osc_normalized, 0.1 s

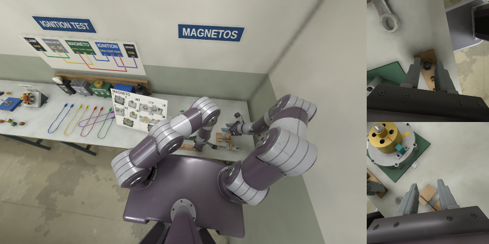R 425 -240 935, 39 47 -79, 76 -65 -1, 41. L 297 -75 826, -1 0 -100, -86 50 1, 32. Base. Camera 8 5 1687, 49 6 -87, 11 -99 0

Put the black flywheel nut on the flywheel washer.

[0.000, 0.000, 0.000, 0.000, 0.000, 0.000, 0.14, 0.004, -0.004, 0.007, 0.000, 0.000, 0.000, 0.33, 0.000, 0.000, 0.000]
